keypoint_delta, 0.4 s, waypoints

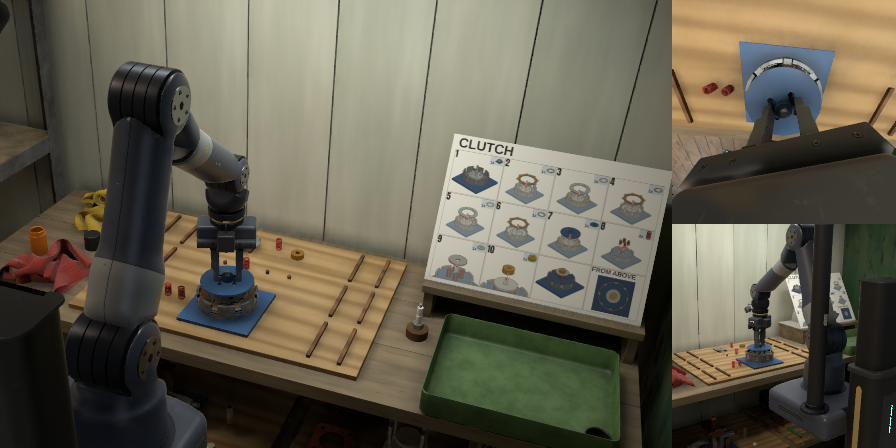R -159 844 1282, 1 100 1, 100 -1 8, 32. Base. Camera 938, 3 49 87, 100 -6 0

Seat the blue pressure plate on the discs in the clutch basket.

R499500500514499501487500498 B500500500
